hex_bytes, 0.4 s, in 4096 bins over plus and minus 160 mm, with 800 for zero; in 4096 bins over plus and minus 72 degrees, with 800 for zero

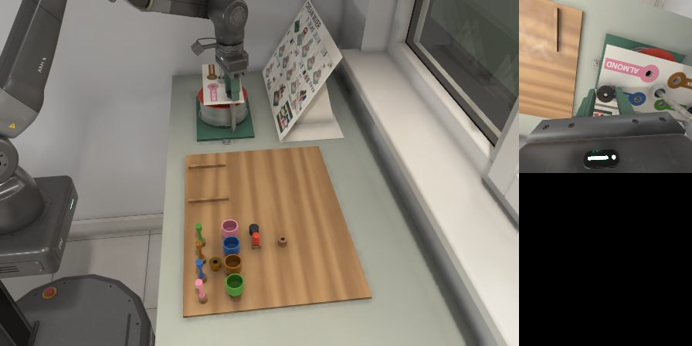R -73 629 1052, 0 100 0, -43 0 90, 36. Base. Camera 773, 0 66 75, 100 0 0

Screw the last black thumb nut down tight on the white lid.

8008008008008017D8FED800800800
